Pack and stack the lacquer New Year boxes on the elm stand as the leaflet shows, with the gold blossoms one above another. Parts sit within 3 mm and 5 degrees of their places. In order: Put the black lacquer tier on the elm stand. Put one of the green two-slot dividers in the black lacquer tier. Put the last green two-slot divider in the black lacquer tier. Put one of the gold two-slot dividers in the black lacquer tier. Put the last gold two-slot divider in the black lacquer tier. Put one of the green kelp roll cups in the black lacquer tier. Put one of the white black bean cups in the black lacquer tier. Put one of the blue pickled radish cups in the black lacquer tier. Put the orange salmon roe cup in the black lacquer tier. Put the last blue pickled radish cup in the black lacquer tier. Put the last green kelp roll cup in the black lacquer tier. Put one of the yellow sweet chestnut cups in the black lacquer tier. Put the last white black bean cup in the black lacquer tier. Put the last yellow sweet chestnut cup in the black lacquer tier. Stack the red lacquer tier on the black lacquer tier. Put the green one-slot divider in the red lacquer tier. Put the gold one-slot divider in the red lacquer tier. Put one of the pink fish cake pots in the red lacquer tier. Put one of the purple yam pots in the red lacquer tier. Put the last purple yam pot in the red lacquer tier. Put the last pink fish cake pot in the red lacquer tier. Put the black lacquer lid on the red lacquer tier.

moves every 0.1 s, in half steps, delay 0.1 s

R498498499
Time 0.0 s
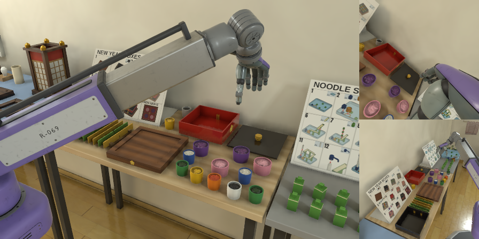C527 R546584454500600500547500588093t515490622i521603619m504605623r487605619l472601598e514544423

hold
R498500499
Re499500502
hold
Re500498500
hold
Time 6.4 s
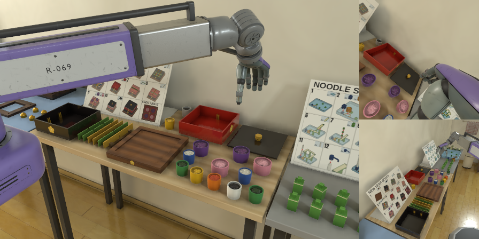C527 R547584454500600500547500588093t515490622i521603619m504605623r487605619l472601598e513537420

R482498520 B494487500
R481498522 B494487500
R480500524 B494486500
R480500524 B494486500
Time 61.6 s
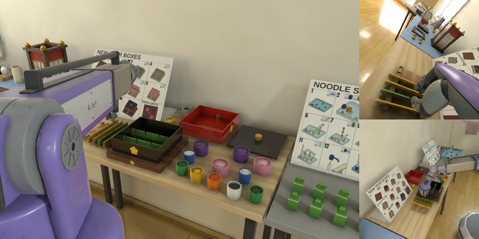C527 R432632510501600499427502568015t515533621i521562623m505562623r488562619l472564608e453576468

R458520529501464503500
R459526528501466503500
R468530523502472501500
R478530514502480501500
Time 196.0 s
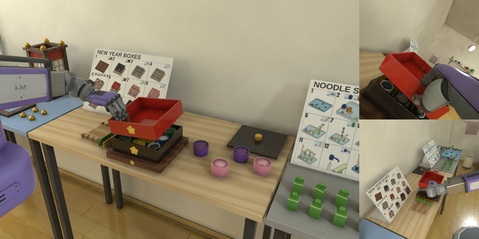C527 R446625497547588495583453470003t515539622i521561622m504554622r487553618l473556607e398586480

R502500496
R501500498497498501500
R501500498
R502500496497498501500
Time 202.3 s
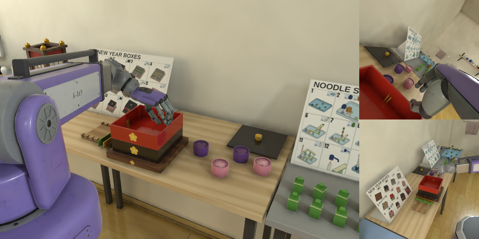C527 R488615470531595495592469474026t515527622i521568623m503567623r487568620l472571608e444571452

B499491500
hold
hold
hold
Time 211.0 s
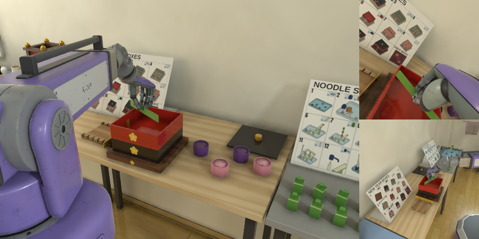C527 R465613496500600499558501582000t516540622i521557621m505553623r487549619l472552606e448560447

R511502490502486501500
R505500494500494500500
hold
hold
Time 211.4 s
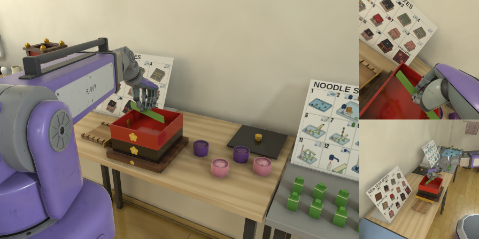C527 R466614494500600499550501587000t516540622i521557621m505553623r487549619l472552606e452561444

R503504499497496503500t499513495i500493498m500493497
R504512502496494505500t500520491i500489497m500491496
R504520502496494505500t500521490i499488496r501498499
R502526501497496503500i499488496
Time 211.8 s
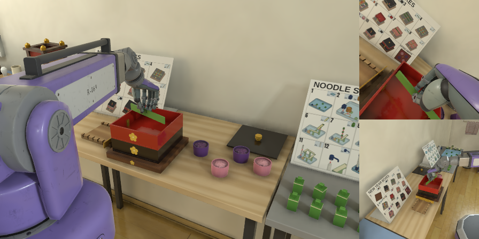C527 R467616494498600497548503588000t516541622i521556621m504552623r487549619l472552606e454562445

R503530499
R501528498500496500500
R500518496500482500500r500499500
R499508493500468500500
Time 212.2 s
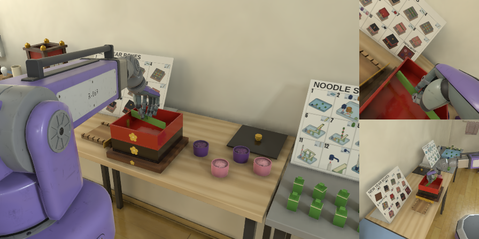C527 R467622495497600496546505589000t516541622i521556621m504552623r488549619l472552606e455566446

R499502493502462501500
R499498493501466503500
R500498496499480502500
R500498496500492500500
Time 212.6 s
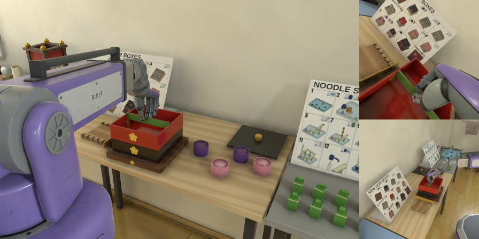C527 R466623494498600495521505598000t516541622i521556621m504552623r488549619l472552606e459567444

hold
R501498498
hold
hold
R502502496
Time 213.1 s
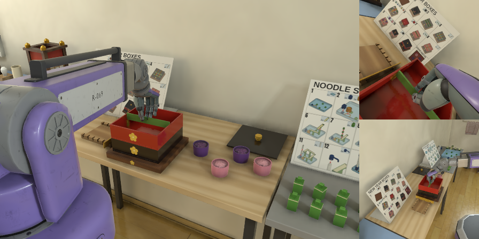C527 R466623494498600495520505598000t516541622i521556621m504552623r488549619l472552606e460567444

R502504496501500503500
R502506496
hold
R503502499
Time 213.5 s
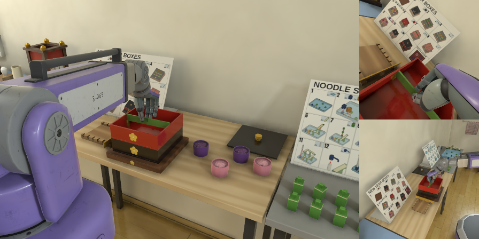C527 R466624493497600496520505598000t516541622i521556621m504552623r488549619l472552606e460568443

R504500502
R504500502
hold
R503502499
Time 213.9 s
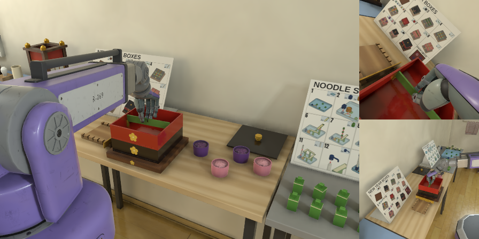C527 R466624494497600495520505598000t516541622i521556621m504552623r488549619l472552606e461569444

R502504496
R502504496
Rt499520491
hold
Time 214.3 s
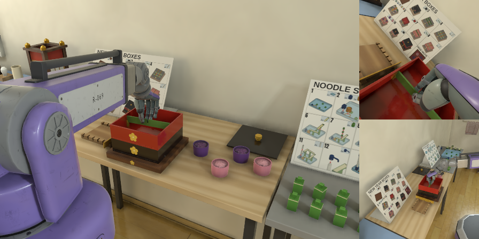C527 R466625494497600496520505598000t516541622i521556621m504552623r488549619l472552606e461569444

hold
R503496497504500506500
R504492495508500510500
R504494495507500508500
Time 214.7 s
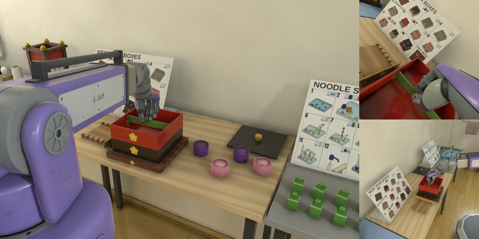C527 R466625494495600497519504598000t516541622i521556621m504552623r488549619l472552606e461569443

hold
hold
hold
R502494496503500499500
R501492498503500497500
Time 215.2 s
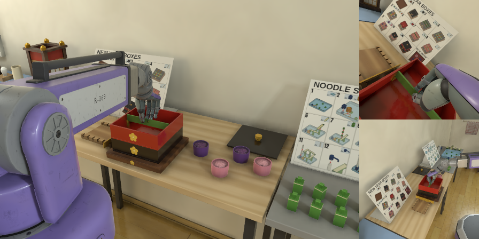C527 R466625494493600500519502598000t516541622i521556621m504552623r488549619l472552606e463570442

R501490498
R501490498
hold
Rm501491495
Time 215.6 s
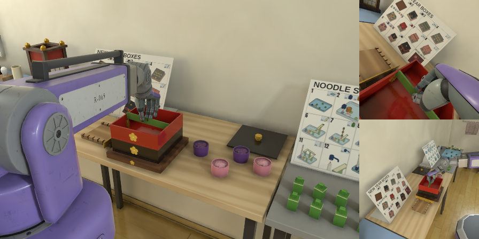C527 R466623494494600501520500598000t516541622i521556621m504552623r488549619l472552606e462569441

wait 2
R499498497496500494500
R499498497494500489500
R501496498495500491500
R501498498
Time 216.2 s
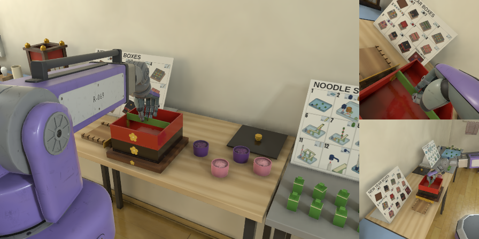C527 R466623493497600499520502598000t516541622i521556621m505552623r488549619l472552606e460568442

hold
hold
hold
R501500498498500499500t498519491m500490495
R499504497
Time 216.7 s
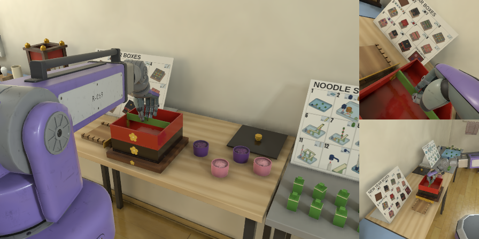C527 R466623494499600498520502598000t516541622i521556621m505552623r488549619l472552606e460568442

R499504497498500499500
R502502496
R503500499
R503502499
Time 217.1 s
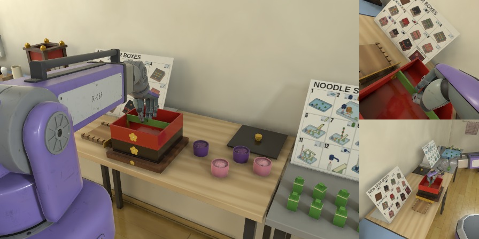C527 R466624493500600496520504598000t516541622i521556621m503552622r488549619l472552606e459568443

R504502502
hold
R503502499
R502504496
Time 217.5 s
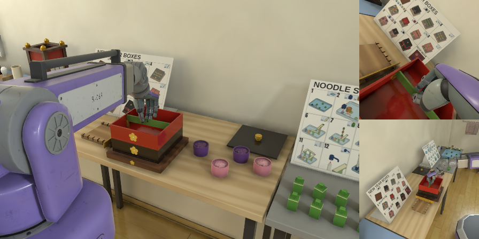C527 R466625494500600496520504598000t516540622i521556621m503551622r488548619l472552606e460569443

hold
hold
hold
R504496495504500506500
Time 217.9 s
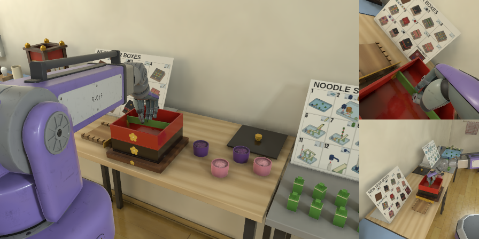C527 R466625494500600496520504598000t516540622i521556621m503551622r488548619l472552606e459569443

R504492495506500511500
R504494495505500509500
hold
hold
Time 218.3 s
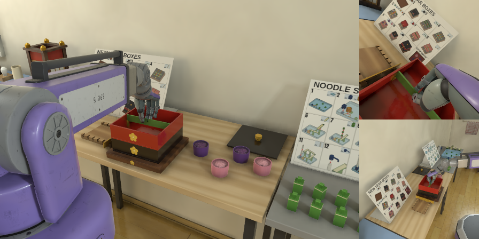C527 R466624494495600499519502598000t516540622i521556621m503551622r488548619l472552606e462569442

R503496499501500503500
R503492497500500504500
R503490497
R501490498
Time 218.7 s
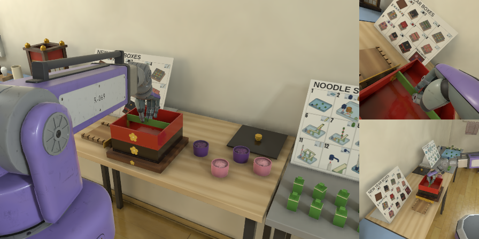C527 R466624494493600499519502598000t516540622i521556621m503551622r488548619l472552606e462569442

hold
hold
hold
R501498498498498495500
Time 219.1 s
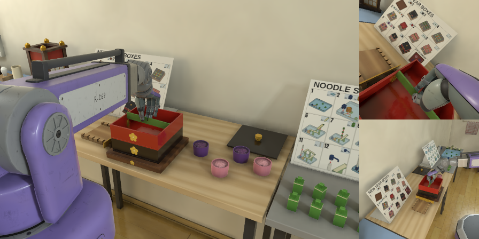C527 R466623494493600499519502598000t515540622i521556621m503551622r488548619l472552606e462568442

R501498498495498491500
hold
hold
hold
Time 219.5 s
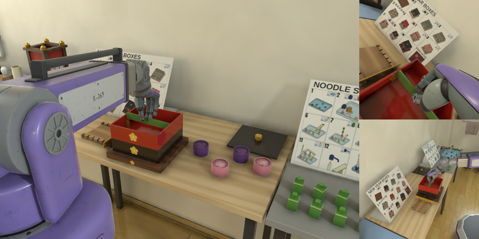C527 R466623494497600497519504598000t516540622i521556621m503551622r488548619l472552606e461568443

R501498498498500495500
R500500500497500492500
R499502497496500494500
R500504496499500497500
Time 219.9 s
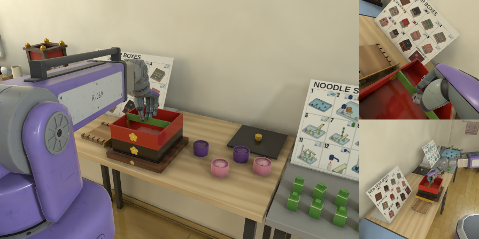C527 R466623494500600496519504598000t516540622i521556621m503551622r488548619l472552606e460567443

R502504496
hold
R503502499
Ri499488496r499500500
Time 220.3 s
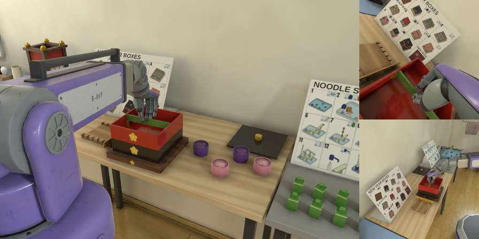C527 R466624494501600495519505598000t516540622i521556621m503551622r488548619l472552606e459568443

R503500499
R504500500
R503502499r501499499
R502504496
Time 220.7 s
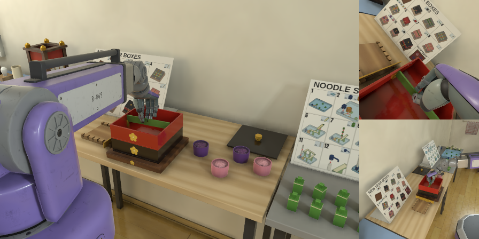C527 R466625494501600495519505598000t516540622i520555621m503551622r487548619l472552606e459569444

hold
hold
hold
R505494498502500510500
R508490497503500517500
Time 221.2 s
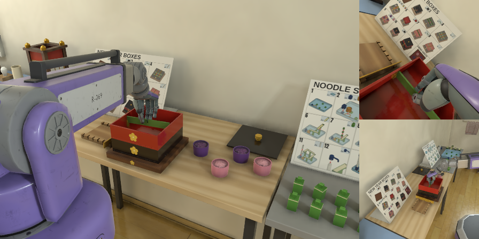C527 R466625494501600495519505598000t516540622i520555621m503551622r488548618l472552606e459569444

R508492497504500515500
hold
R503498497
hold
